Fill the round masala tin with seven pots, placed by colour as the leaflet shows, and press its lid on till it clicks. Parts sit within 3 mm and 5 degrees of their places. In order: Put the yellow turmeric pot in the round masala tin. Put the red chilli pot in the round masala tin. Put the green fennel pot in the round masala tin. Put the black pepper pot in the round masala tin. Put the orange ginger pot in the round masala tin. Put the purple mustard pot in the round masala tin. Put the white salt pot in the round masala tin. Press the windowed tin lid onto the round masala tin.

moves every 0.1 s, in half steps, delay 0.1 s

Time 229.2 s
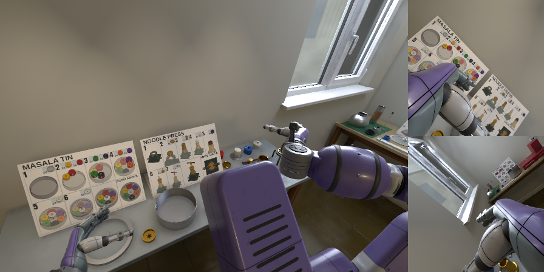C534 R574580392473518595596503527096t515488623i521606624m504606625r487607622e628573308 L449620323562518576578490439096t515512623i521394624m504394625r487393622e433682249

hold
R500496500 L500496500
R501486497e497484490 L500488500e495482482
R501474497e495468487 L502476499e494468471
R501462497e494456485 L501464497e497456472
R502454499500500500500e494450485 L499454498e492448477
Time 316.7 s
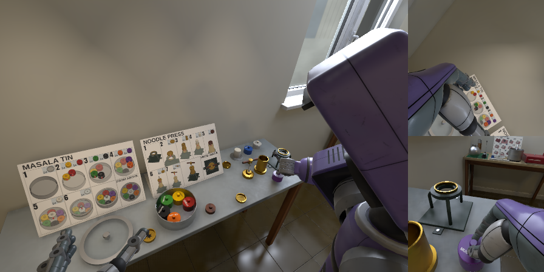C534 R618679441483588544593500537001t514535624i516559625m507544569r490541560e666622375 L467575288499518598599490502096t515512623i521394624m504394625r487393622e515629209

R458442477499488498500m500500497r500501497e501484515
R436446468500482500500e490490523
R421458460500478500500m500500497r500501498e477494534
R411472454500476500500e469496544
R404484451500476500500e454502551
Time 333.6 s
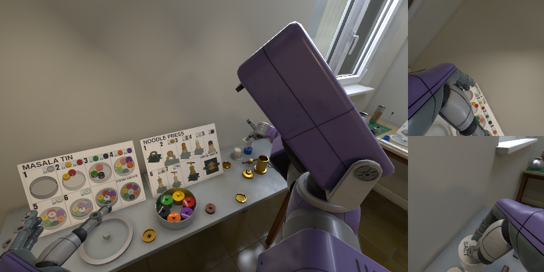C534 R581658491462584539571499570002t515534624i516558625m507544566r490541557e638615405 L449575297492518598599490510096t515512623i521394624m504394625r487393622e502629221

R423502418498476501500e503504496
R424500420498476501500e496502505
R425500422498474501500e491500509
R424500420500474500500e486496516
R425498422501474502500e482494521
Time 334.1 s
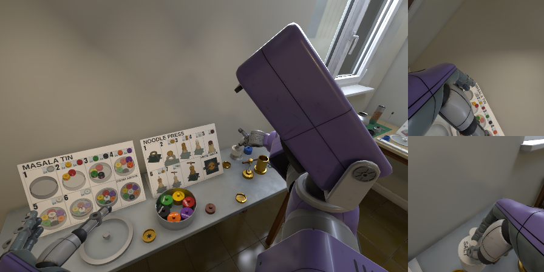C534 R558659467454584528552500585002t515534624i516558625m507544563r490542556e638616406 L449575297491518598599490511096t515512623i521394624m504394625r487393622e502629221

R424502420498474501500e475496526
R424500420498474501500e466492534
R424498420498474501500e458488540
R425500422498474501500e448488543
R425500422500476500500e438492546
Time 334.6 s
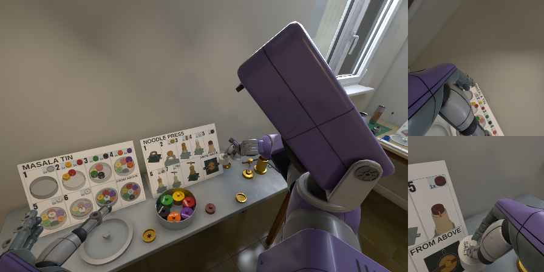C534 R538659446448584517531500595002t515534624i516558625m507544563r490542556e630614414 L449575297491518598599490511096t515512623i521394624m504394625r487393622e502629221

R425498422500476500500e434512534
R424500420498476501500
R425500422498478501500
R424500420498476501500
R423500418498476501500
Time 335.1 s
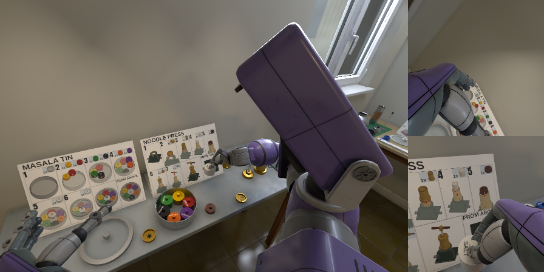C534 R518659424446584506510500599002t515534624i516558625m507544563r490542556e613623420 L449575297491518598599490511096t515512623i521394624m504394625r487393622e502629221

R423500418500478500500e419568470
R422500419500480500500e414560469
R425502422498482501500e416550465
R428506423498484501500e420544463
R433506429500486500500e427534464
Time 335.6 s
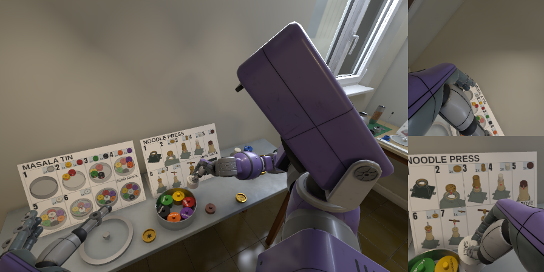C534 R497659403446584495491500600002t515534624i516558625m507544563r490542556e591640411 L449575297491518598599490511096t515512623i521394624m504394625r487393622e502629221

R443508439500488500500e439524466
R457512452498490501500e458518472
R469516467498494501500e473514478
R479518477t501514495m500501500r500501499e482510482
R487516484
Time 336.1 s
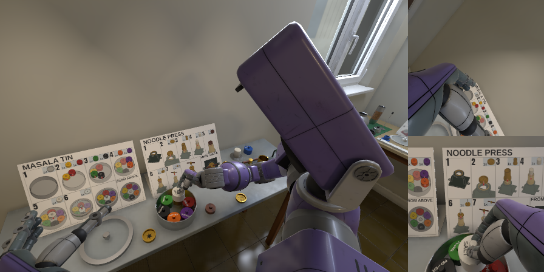C534 R483662388447584490482500598002t515534624i516558625m507544563r490542556e576647403 L449575297491518598599490511096t515512623i521394624m504394625r487393622e502629221

R494510492
hold
R501500502
hold
hold
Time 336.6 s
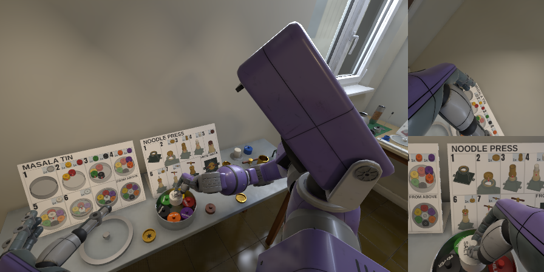C534 R482664386447584489481500598003t515534624i516558625m507545563r490543555e574648401 L449575297491518598599490511096t515512623i521394624m504394625r487393622e502629221

R500500500
R500510500
R501530497
R503538496
R501532497
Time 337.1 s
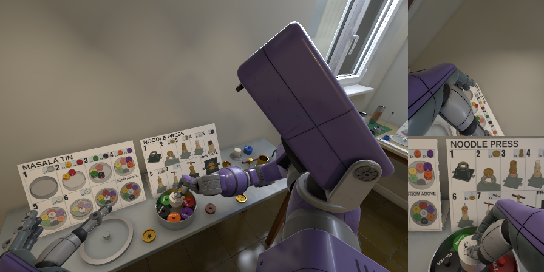C534 R482668385447584489481501598003t515534624i516558625m507545563r490543555e575648401 L449575297491518598599490510096t515512623i521394624m504394625r487393622e502629221

R500522500
R500516500
R500510500
hold
hold
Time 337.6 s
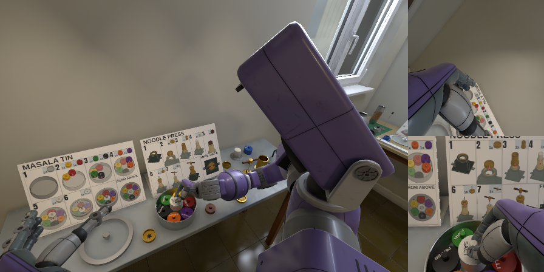C534 R482673385447584489481501598003t515534624i516558625m507545563r490543555e577650399 L449575297491518598599490510096t515512623i521394624m504394625r487393622e502629221

R502500499
R502502499
R502506499
R501510502
R500510500
R500510500
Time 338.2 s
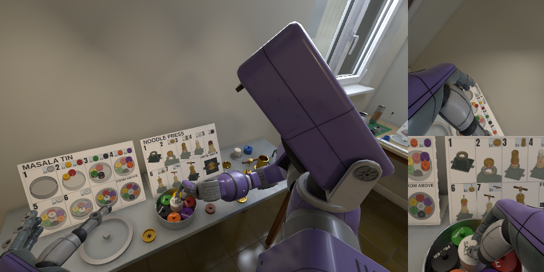C534 R482675385447584489481501598003t515534624i516558625m507545563r490543555e578650399 L449575297491518598599490510096t515512623i521394624m504394625r487393622e502629221

R500512500
R500512500e502498504
R500512500
R500510500
R500510500
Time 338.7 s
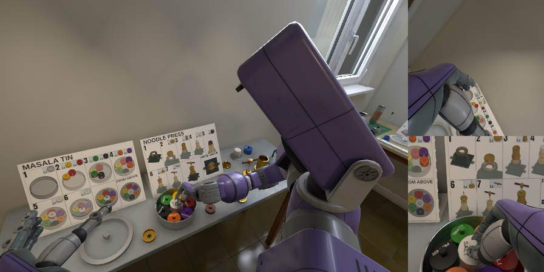C534 R482678385447584489481501598003t515534624i516558625m507545563r490543555e579650399 L449575297491518598599490510096t515512623i521394624m504394625r487393622e502629221

R500510500
R500512500
R500512500
R500512500
R502510499
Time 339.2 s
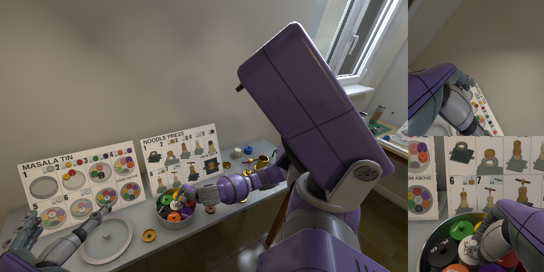C534 R482681385447584489481500598003t515534624i516558625m507545563r490543555e579650398 L449575297491518598599490510096t515512623i521394624m504394625r487393622e502629221

R502510499
R500512500
R498512501
R500506500
hold
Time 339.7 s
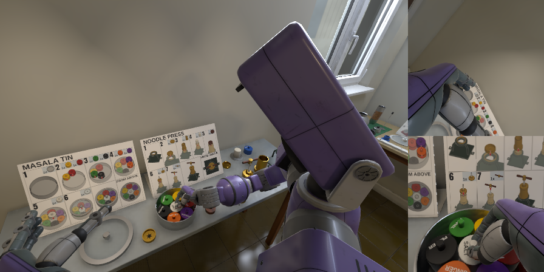C534 R482684385447584489481500598003t515534624i516558625m507545563r490543555e580651398 L449575297491518598599490510096t515512623i521394624m504394625r487393622e502629221

hold
Rt501510497i502490497
R500500500t500503499i500497499
R500498500t500499500i500501500
Rt500499500i500501500
R500494500t500498500i500502500
R500490500t500498500i500502500
R498484501t500494500i499506500m500499502r500499502
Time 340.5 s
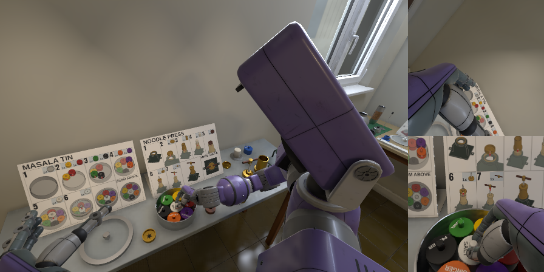C534 R482683385447584489481501598006t515532624i516561625m507545563r490543555e580651398 L449575297491518598599490510096t515512623i521394624m504394625r487393622e502629221

R497478499t500489500i499511500m500501504r500499505
R491472496t500485500i499515500m500500505r500497506e483496507
R481468490500498500500i500512500m500497505r500498507
R458474481500494500500m499498507r500499505
R437482470500490500500r500500504
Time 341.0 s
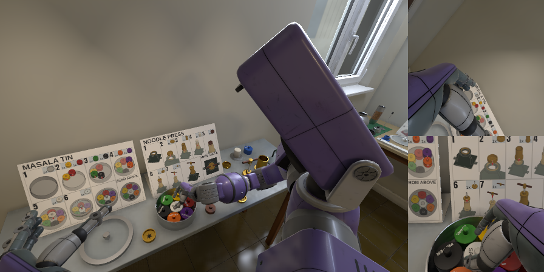C534 R479676384447584489480500598029t515517624i515577625m507543569r490540563e577650398 L449575297491518598599490510096t515512623i521394624m504394625r487393622e502629221

R419490461500484500500
R410492457501480502500m500500502e427490477
R408494458501478502500m500500501e426484480
R407498456500476500500e429482476
R409500455500474500500e430480474
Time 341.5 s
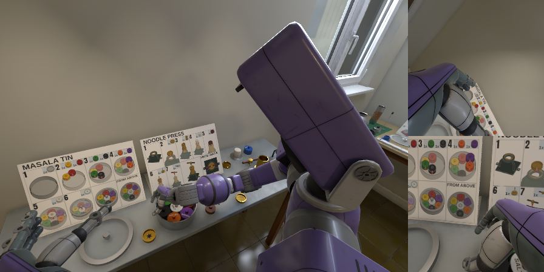C534 R456674373449584481464500593031t515515624i515578625m506543574r490540566e558649392 L449575297491518598599490511096t515512623i521394624m504394625r487393622e502629221

R407500456500474500500e431476473
R407506456500476500500e431472468
R410510457499478503500e433468463
R418514459499480503500
R427518464501484502500
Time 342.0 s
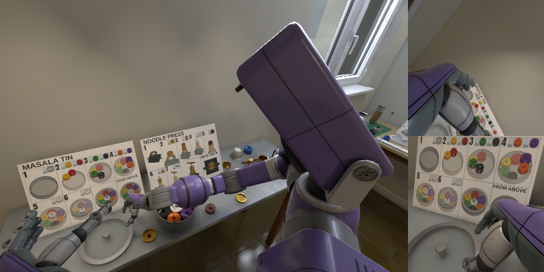C534 R432675361455584470445500583031t515515624i515578625m506543574r490540566e539642384 L449575297491518598599490511096t515512623i521394624m504394625r487393622e502629221

R444524471500488500500
R458524477498492501500
R474526484
R483524489e482486482
R491514496
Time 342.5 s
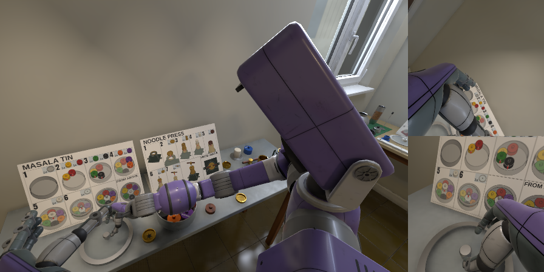C534 R420682354458584466438500578031t515515624i515578625m506543574r490540566e528635373 L449575297491518598599490511096t515512623i521394624m504394625r487393622e502629221

hold
hold
hold
R495516496t500505500i500495500e492492493
R490530489e483484484
R488530490i500495500e482484478
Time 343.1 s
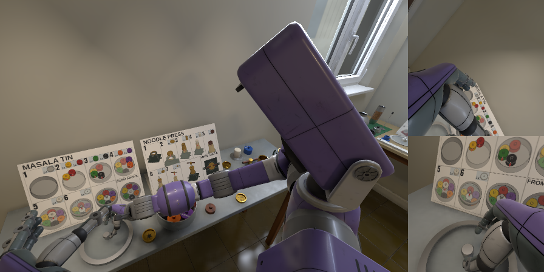C534 R419684353457584466438500579030t515516624i515577625m506543574r490540566e526633372 L449575297491518598599490511096t515512623i521394624m504394625r487393622e502629221

R490522494t500504500i500495500e485486481
R494516497i500495500e488488486
R496510497t500503500i500495500e492492493
Rt500503500i500495500e496496497
Rt500504500i500495500
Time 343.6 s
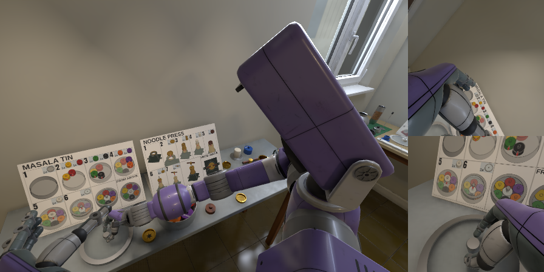C534 R416690351457584466438500579020t515522624i515569625m506543574r490540566e523630368 L449575297491518598599490511096t515512623i521394624m504394625r487393622e502629221

Ri500495500
Rt500504500i500495500
Rt500504500i500494500
R500498500t500504500i500500499
R500486500i501494498
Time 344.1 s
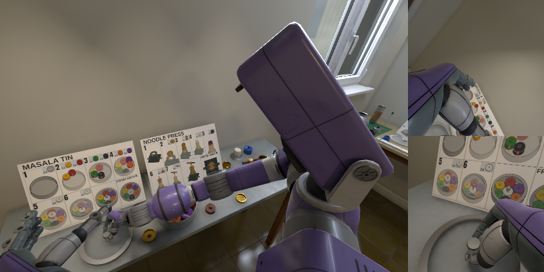C534 R416690351457584466438500579012t515527624i515564626m506543574r490540566e522630368 L449575297491518598599490510096t515512623i521394624m504394625r487393622e502629221

R503472501t501511497i502486495m500500498r500500498e500492525
R506456503500502500500t502519494i503478493m500500497r500500497e505494536
R515446508500504500500t502523492i503477491m500500497
R536440517500508500500i504478492m500500497r500500497
R556438529500514500500m500500497r500500497
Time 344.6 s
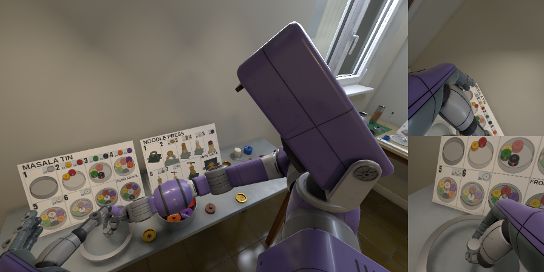C534 R417683352457584467439500579010t515527624i515562625m506543572r490540563e524629375 L449575297491518598599490510096t515512623i521394624m504394625r487393622e502629221

R578452541500518500500m500500497
R589466546500520500500t503522493m500500497r500500497
R596480549500522500500e562522562
R598488548499522498500i502477491m500500497r500501497e561518556
R601496551499524498500e567520551
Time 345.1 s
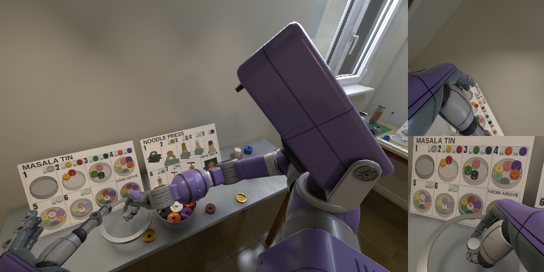C534 R438670363451584475453499588010t514528624i518562626m506544567r490540559e538635392 L449575297492518598599490510096t515512623i521394624m504394625r487393622e502629221

R599500552499524498500t505522493m500500497e568518543
R599502552500522500500r500501499e571514542
R596504549500520500500e571510540
R592504547502518499500t507522493i497477490m500501499r500501499e569506536
R578502541502516499500e559500530
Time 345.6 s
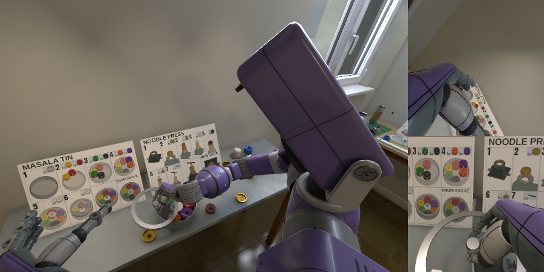C534 R462669375448584484470500596009t514528624i522561626m506544564r490542557e557639404 L449575297492518598599490510096t515512623i521394624m504394625r487393622e502629221

R560504532500510500500t509522493i501477491m500501499r500501499
R547506525499506498500t503523492i504479492
R535508520499504498500
R525508514t499523492
R514506506
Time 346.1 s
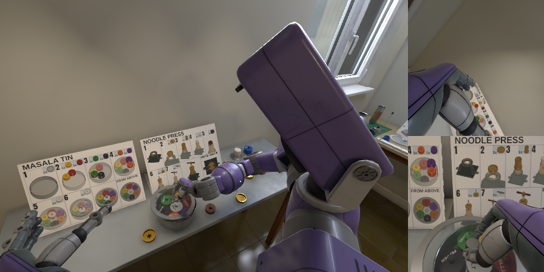C534 R480671385447584489481500598011t520528624i516561625m506545563r490543555e570639411 L449575297492518598599490510096t515512623i521394624m504394625r487393622e502629221

R504500503
hold
hold
R500502500509500495500
R501504502514500493500
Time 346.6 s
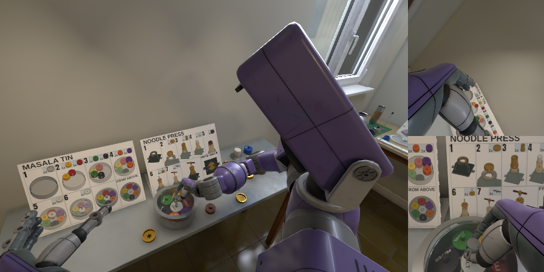C534 R482671385447584490481500598010t519528624i516562625m506545563r490543555e571639411 L449575297491518598599490510096t515512623i521394624m504394625r487393622e502629221

R500506500510500493500
R500508500
R500508500t499522492i503478491
R500510500
R500510500
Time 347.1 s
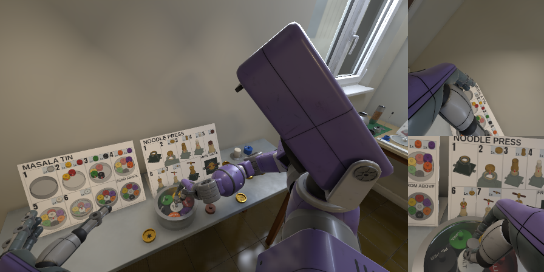C534 R482673386451587495481494598010t518528624i515562625m506545563r490543555e569640410 L449575297491518598599490510096t515512623i521394624m504394625r487393622e502629221

R500512500
R500510500
R502508499
R503506501
hold
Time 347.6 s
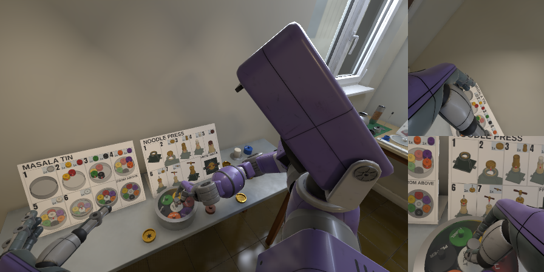C534 R482676386450587495481495598011t517528624i515561625m506545563r490543555e570640409 L449575297491518598599490511096t515512623i521394624m504394625r487393622e502629221

hold
R501506502e497496504
R501512502
R503516501
R503520501t499522493i504479492
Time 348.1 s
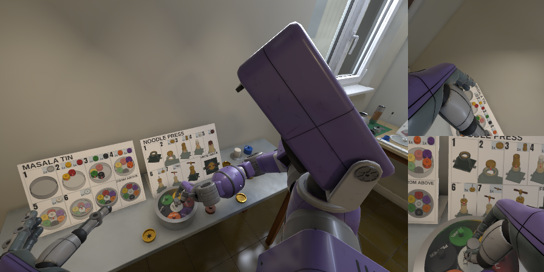C534 R482677386450586495481494598010t517528624i515561625m506545563r490543555e570640410 L449575296491518598599490510096t515512623i521394624m504394625r487393622e502629221

R501524502
R501528502501500497500
R500522500
R501524502
R501524502
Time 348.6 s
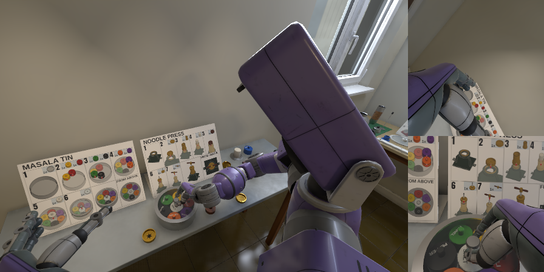C534 R482678386449586495481494598010t518528624i517561625m506545563r490543555e571640409 L449575296491518598599490510096t515512623i521394624m504394625r487393622e502629221

R501526502
hold
hold
R498518501
R498508501
R498502501
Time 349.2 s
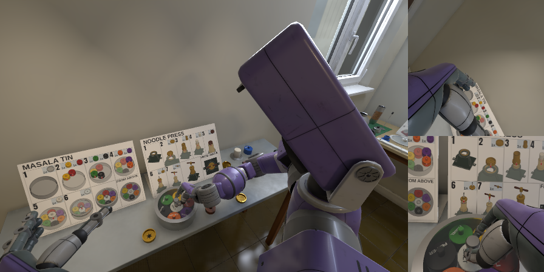C534 R482678386449586495480494598010t519528623i517561625m506545563r490543555e571640409 L449575296491518598599490510096t515512623i521394624m504394625r487393622e502629221

R501498502
R501498502t500522493i503478491
R501498502
hold
R500498500
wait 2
R501502502t500511497i501489496
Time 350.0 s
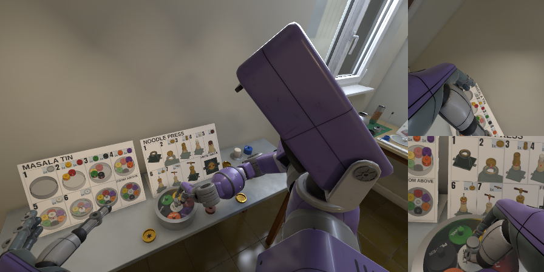C534 R482678386450587495481494598010t518528624i517561625m506545563r490543555e570641409 L449575297491518598599490510096t515512623i521394624m504394625r487393622e502629221

R501504502t501500500i500499500
R501502502t500499500i500501500
R500498500t500499500i500502500
R500492500t499499500i500502500
R500486500t500498500i500503500
R500480500t499492500i500510500m500499504r500498504e495490507
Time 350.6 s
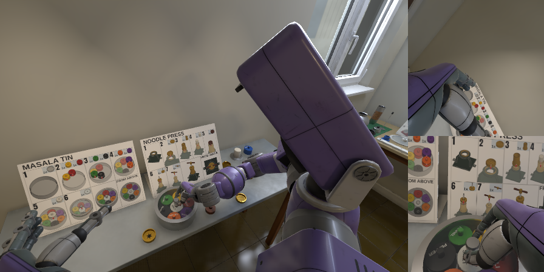C534 R482677386450587495481494598014t518525624i516563625m506545563r490543555e570640409 L449575297491518598599490510096t515512623i521394624m504394625r487393622e502629221

R502474499t497486500i499515500m500499506r500497506e493488508
R502464499t497489500m500500507r500497507e491490509
R503454505500502500500t498496500m500500506r500499506e492488511
R511446526500506500500m500500505r500500505
R521444548500510500500m500499504
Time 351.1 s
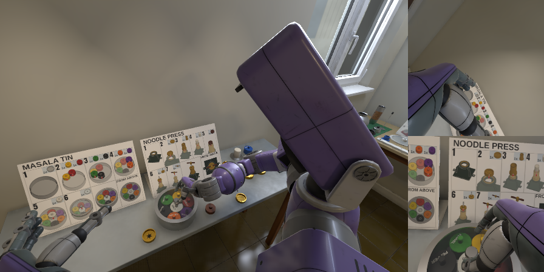C534 R482670386450587496481494598034t515512624i516578626m506544569r490540562e568638411 L449575297492518598599490510096t515512623i521394624m504394625r487393622e502629221

R533466568499514498500
R541484582500516500500m500500501
R537496575500514500500e552466534
R530498561500510500500e540468529
R516500535
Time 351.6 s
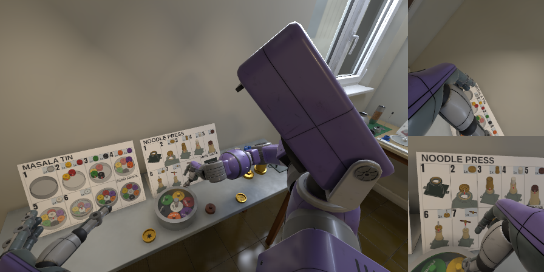C534 R491660404450587501493494600032t515514624i515579625m506543574r490540566e578630420 L449575297492518598599490510096t515512623i521394624m504394625r487393622e502629221

R504502512500502500500
hold
hold
hold
hold
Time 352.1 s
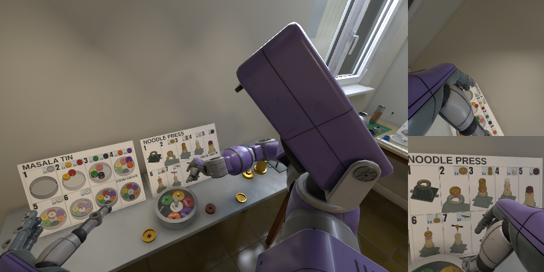C534 R493660408450586503495494600032t515514624i515579625m506543574r490540566e581628422 L449575297491518598599490510096t515512623i521394624m504394625r487393622e502629221

hold
hold
hold
hold
hold
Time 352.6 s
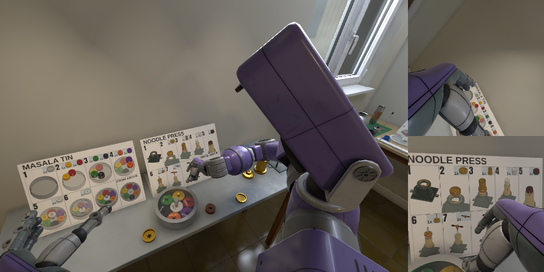C534 R493660408450587503495494600032t515514624i515579625m506543574r490540566e581628422 L449575297491518598599490510096t515512623i521394624m504394625r487393622e502629221

hold
hold
hold
hold
hold
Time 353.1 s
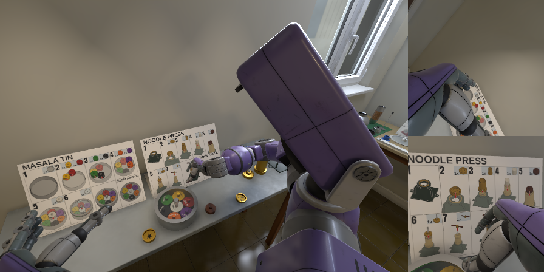C534 R493660408450587503495494600032t515514624i515579625m506543574r490540566e581628422 L449575297491518598599490510096t515512623i521394624m504394625r487393622e502629221

done
